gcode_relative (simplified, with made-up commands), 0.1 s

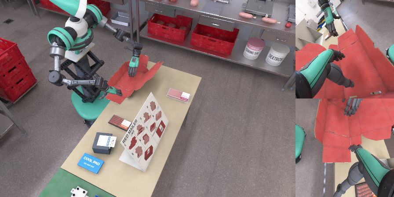R 509 -319 865, -13 -18 -98, 52 83 -22, 96, tips 15 -37 106, 21 129 107, 4 130 108, -13 131 105, -31 124 85. L 533 11 874, -1 0 -100, -11 99 0, 89, tips 15 5 124, 21 -99 126, 4 -99 126, -13 -100 122, -28 -100 105. Base. Camera 1221 -1162 2119, -27 59 -77, 90 43 1

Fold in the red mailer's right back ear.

T2 G91 G1 X0.5 Y-1.8 Z-17.2 A0.0 B0.0 C0.0 S89.6
